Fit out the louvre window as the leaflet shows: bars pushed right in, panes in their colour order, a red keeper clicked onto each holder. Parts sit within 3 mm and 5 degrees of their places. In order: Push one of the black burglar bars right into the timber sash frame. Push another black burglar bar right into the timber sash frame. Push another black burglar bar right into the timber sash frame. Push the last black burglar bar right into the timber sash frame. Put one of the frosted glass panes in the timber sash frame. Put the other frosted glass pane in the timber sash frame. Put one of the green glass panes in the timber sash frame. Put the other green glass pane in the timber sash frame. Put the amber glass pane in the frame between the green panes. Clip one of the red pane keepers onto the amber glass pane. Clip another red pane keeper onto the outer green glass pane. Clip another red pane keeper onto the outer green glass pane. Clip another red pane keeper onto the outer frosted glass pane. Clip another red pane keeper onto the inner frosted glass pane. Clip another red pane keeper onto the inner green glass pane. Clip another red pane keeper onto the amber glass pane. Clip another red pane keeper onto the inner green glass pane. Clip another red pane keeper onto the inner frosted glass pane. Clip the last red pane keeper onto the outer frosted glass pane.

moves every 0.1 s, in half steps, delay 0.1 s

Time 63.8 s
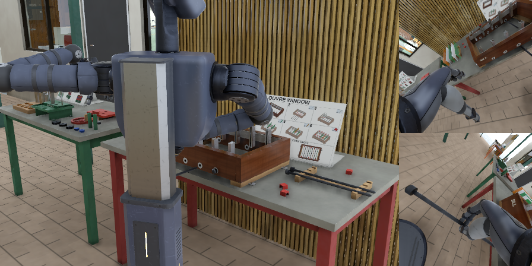C516 R458660628500600500427500568005t516537625i524557625m507556626r490543556l478542551e554594626 L394588670500600500444500417096t515512623i521394624m504394625r487393622l472396602e338552584

R504500506
R506500511
R509498515
R508498512
hold
R501500503
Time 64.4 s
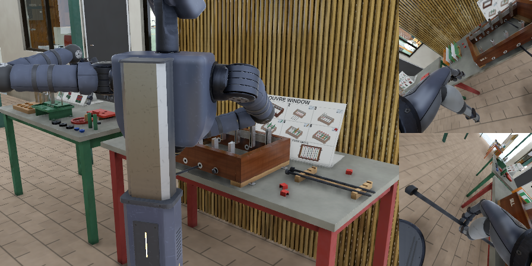C516 R460659631500600500427500569005t516537625i524557625m507556626r490543556l478542551e556593626 L394588670500600500444500417096t515512623i521394624m504394625r487393622l472396602e338552584

hold
hold
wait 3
R505500503
R510500507
R513500510
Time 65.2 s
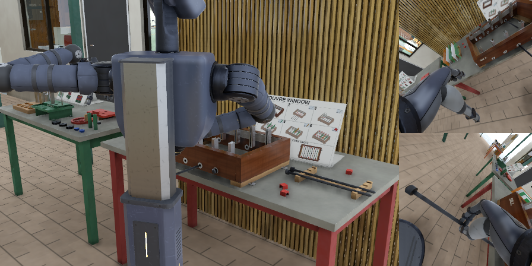C516 R460659631500600500427500569005t516537625i524557625m507556626r490543556l478542551e556592626 L394588670500600500444500417096t515512623i521394624m504394625r487393622l472396602e338552584

R512500512
hold
hold
hold
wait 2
R501502498
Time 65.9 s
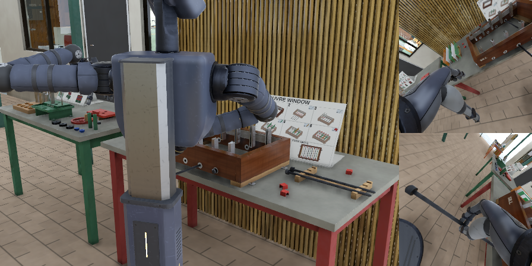C516 R462659633500600500427500569005t516537625i524557625m507556626r490543556l478542551e558591626 L394588670500600500444500417096t515512623i521394624m504394625r487393622l472396602e338552584

hold
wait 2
R512502508
R524502520501498498500
R536502532e528468502
R542502539e532464502
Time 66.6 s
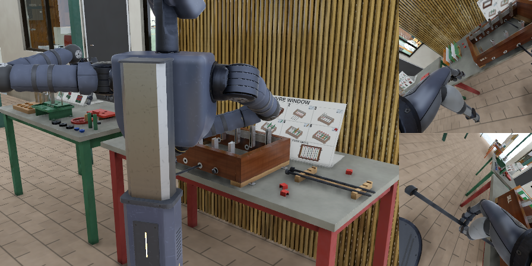C516 R465659636501600501427500568005t516537625i524557625m507556626r490543556l478542551e560590625 L394588670500600500444500417096t515512623i521394624m504394625r487393622l472396602e338552584

R546502548e536462499
R550500554e537460497
R552498555e535458496
R553500553e530460496
R546500548e523464497
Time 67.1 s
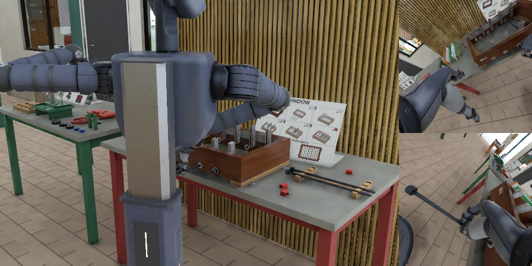C516 R478659649501600501426500568005t516537625i524557625m507556626r490543556l478542551e569581625 L394588670500600500444500417096t515512623i521394624m504394625r487393622l472396602e338552584

R539500540e519470498
R522500523e509482500
Re504488502
hold
hold
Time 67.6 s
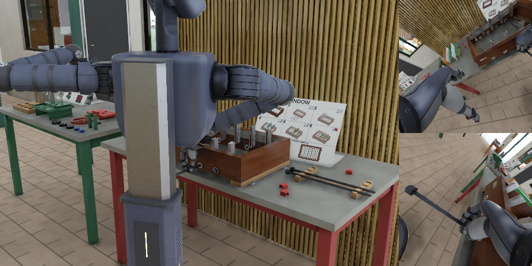C516 R485659656501600501427500568005t516537625i524557625m507556626r490543556l478542551e573575624 L394588670500600500444500417096t515512623i521394624m504394625r487393622l472396602e338552584

R498502499t501508498i499496499m499496499
Rt499500500i500499500m500499500
Rt500499500i500501500m500501500
Rt500498500i500503500m500503500
Rt500497500i500505500m500504500
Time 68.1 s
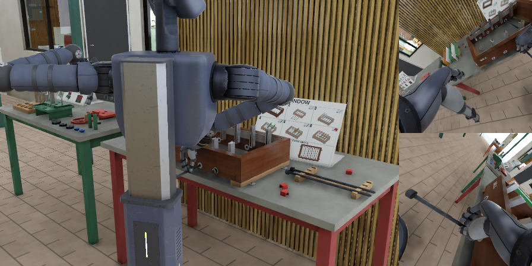C516 R485659656501600501427500568007t515535625i524557626m507557626r490543556l478542551e573575624 L394588670500600500444500417096t515512623i521394624m504394625r487393622l472396602e338552584

Rt500494500i500507500m500507500r500499502l500499501
Rm500505499r500497503l500498504
Rt500497499r500498506l500499503
Rr500499504l501499505
Rm499500500
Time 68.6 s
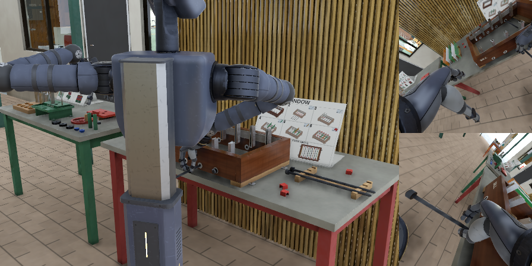C516 R485659656501600501427500568020t515529625i524565626m507564625r490540560l478540554e573575624 L394588670500600500444500417096t515512623i521394624m504394625r487393622l472396602e338552584

R501486498t500501500i500499500m499499500r500500502l501499504
R501456498r500500502l500500502
R502426501r500500502l500500502
R502410501i500499500r500500502e512418508
R509406509r500500502e512410503
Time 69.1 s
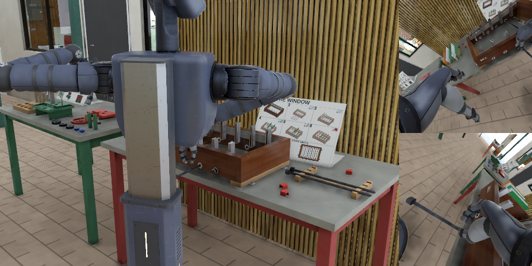C516 R485648656501600501427500568018t515530624i524564626m506563625r490540564l479539559e574569625 L394588670500600500444500417096t515512623i521394624m504394625r487393622l472396602e338552584

R524412524501500498500e516406494 Le500498500
R540428543e514410489
R556446556501500498500e515420483
R564460567503500497500e514432480
R565466569503502497500e508440482
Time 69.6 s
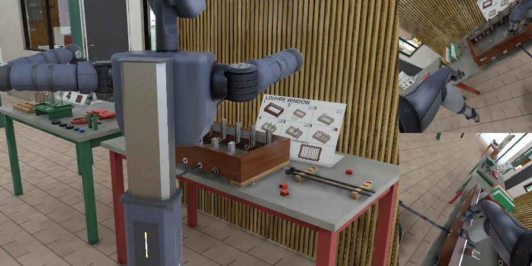C516 R495628667502600502427500568018t515530624i524563626m506563625r490540565l479539560e579546623 L394588670500600500444500417096t515512623i521394624m504394625r487393622l472396602e338551584

R565470569503502497500
R568478568503502497500
R557508557
R539554540501500498500
R521590521
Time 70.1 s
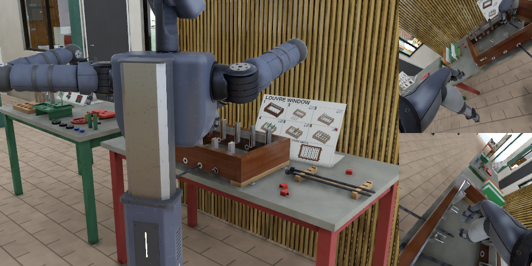C516 R511624684504600505428500569018t515530624i524563626m506563625r490540565l479539560e581538620 L394588670500600500444500417096t515512623i521394624m504394625r487393622l472396602e338552584

R507602508e499578513
R500592500e495570511
R501574498
R498548499
hold
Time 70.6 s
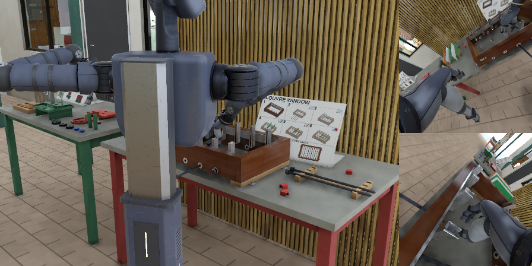C516 R513647686505600505427500569018t515530624i524563626m506563625r490540565l479539560e579555623 L394588670500600500444500417096t515512623i521394624m504394625r487393622l472396602e338552584

R500504500
hold
hold
hold
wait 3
R502524501
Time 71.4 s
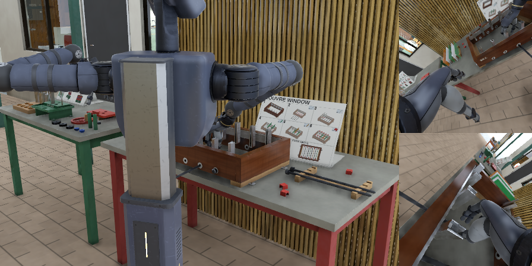C516 R513648686505600505427500569018t515530624i524563626m506563625r490540565l479539560e579557623 L394588670500600500444500417096t515512623i521394624m504394625r487393622l472396602e338552584

R504546500503502499500
R503550499
R502538501
R500522500
R500510500500500500500
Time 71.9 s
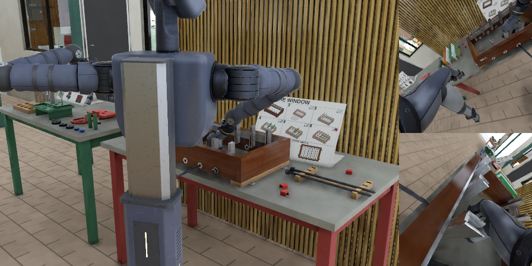C516 R514657686505600506428500569018t515530624i524563626m506563625r490540565l479539560e578564623 L394588670500600500444500417096t515512623i521394624m504394625r487393622l472396602e338552584

hold
Rt500504500i500495500m500496500
Rt500505500i500494500
Ri500494500m500495500
Rt500504500i500494500m500495500
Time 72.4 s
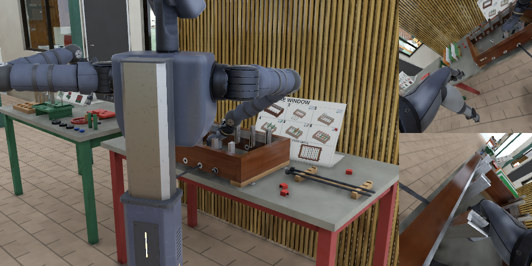C516 R514658686505600506428500569010t515534624i524558626m506560625r490540565l479539560e578565623 L394588670500600500444500417096t515512623i521394624m504394625r487393622l472396602e338552584

Rt500504500i500494500m500495500
Rt499500500i500499499m500495500
Rt500505498i499496498m500499499
Rt501514495i498493497m500496497r500500498l500500498
Rt502521492i498489496m500493495r500500497
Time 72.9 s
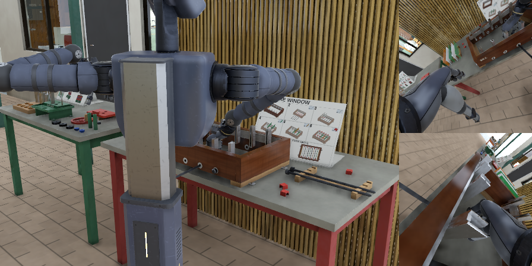C516 R513658686505600506428500569007t515534625i524556626m506556625r490540565l479539560e578565623 L394588670500600500444500417096t515512623i521394624m504394625r487393622l472396602e338552584

Rt502521492i497488496m499492496l501500497
Rm499492496r500500497
Rr500500497l501501498
Rl500500498
R500502500r500500497l500500498
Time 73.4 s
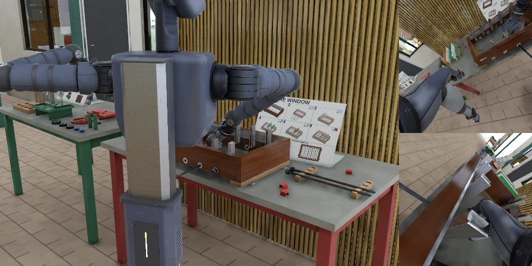C516 R513658686505600506428500570005t515536624i523555626m506556625r491540561l479540555e578565623 L394588670500600500444500417096t515512623i521394624m504394625r487393622l472396602e338552584

hold
R502504501497500501500r500501497l500501498
R507508508493500506500e492488507
R514512517491498509500e493500506
R526512530492498507500r499501499l500501498
R535508538
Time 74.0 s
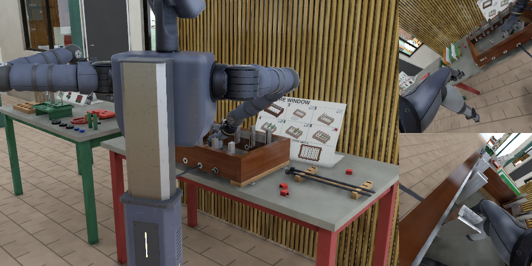C516 R515658687502600502428500569004t515536624i523555626m506556625r491541557l479541553e576564624 L394588670500600500444500417096t515512623i521394624m504394625r487393622l472396602e338552584

R541504541
R541504541r500501499
R538504537
R533504533t502517494i498490496m500493497
R520502523t501507498i499496499m500497499
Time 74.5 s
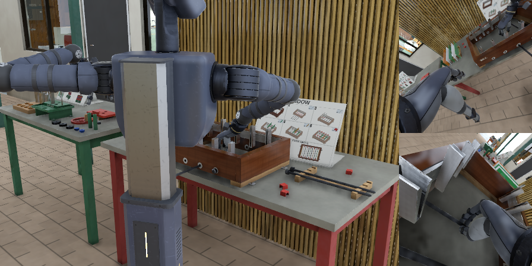C516 R525659698500600500428500569004t515536624i523555626m506556625r490542556l478541551e577574622 L394588670500600500444500417096t515512623i521394624m504394625r487393622l472396602e338552584

Rt500499500i500501500m500501500r500499500
Rt500498500i500502500m500502500
R502502501t500497500i500503500m500503500
Rt500497500i500504500m500504500
Rt500496500i500506500m500504500r500500503l500500502
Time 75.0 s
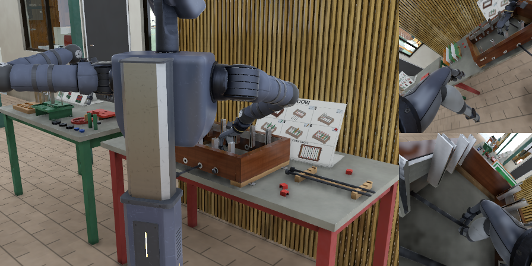C516 R527659700500600500427500569010t515533624i523558626m506558625r490542556l478541551e576576622 L394588670500600500444500417096t515512623i521394624m504394625r487393622l472396602e338552584

Rt500499500i500505499m500503500r500499504l500499503
Ri500502499r500499507l501498506
Rm500501500l500499504
R498502499r500500504l500500503
R485502484l500500502
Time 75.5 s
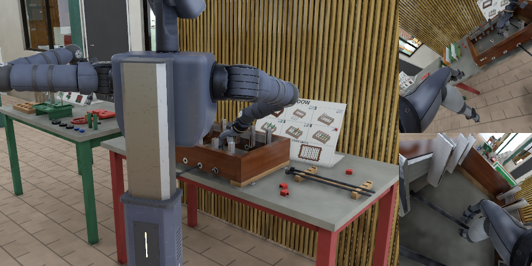C516 R527660700500600500427500569017t515531624i523563625m506562625r490540563l479540556e576576622 L394588670500600500444500417096t515512623i521394624m504394625r487393622l472396602e338552584

R469502468r500500502e511468501
R456502453r500500502e508454506
R449504448l500500501e498448514
R454504452e498458510
R465504462e501478503
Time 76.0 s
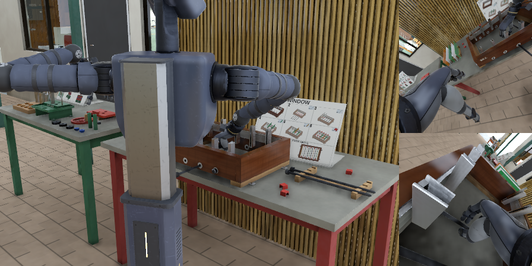C516 R519660691500600500428500569017t515531624i523563625m506563625r490540566l478540558e577568623 L394588670500600500444500417096t515512623i521394624m504394625r487393622l472396602e338552584

R478504477l501499501
R492502490
hold
Rt500502500i500498500m500498500
Rt500505500i500495500m500495500
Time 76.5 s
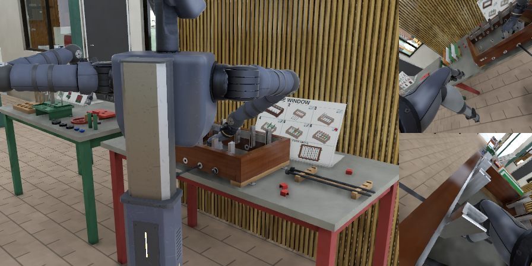C516 R514660686500600500428500569017t515531624i523563625m506563625r490540566l479539560e576566624 L394588670500600500444500417096t515512623i521394624m504394625r487393622l472396602e338552584

hold
Rt500504500i500495500m500495500
Rt500504500i500495500m500495500
Rt500499500i500496500m500501500
Rt501507498i500498499m500498499r500500499l500500499
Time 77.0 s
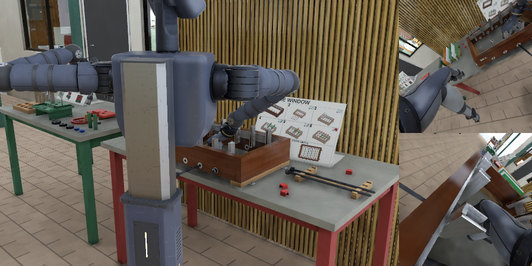C516 R513660686500600500427500569007t515535625i524557626m506557626r490540566l479539560e576566624 L394588670500600500444500417096t515512623i521394624m504394625r487393622l472396602e338552584

Rt501516494i499495497m500495496r500500497l500500498
R501502503t502522491i498492496m499491495l501500497
R516502518t502519492i498491496r500500497
R534502536t502518493i498490496m499490496r500500497l501501497
R547502546
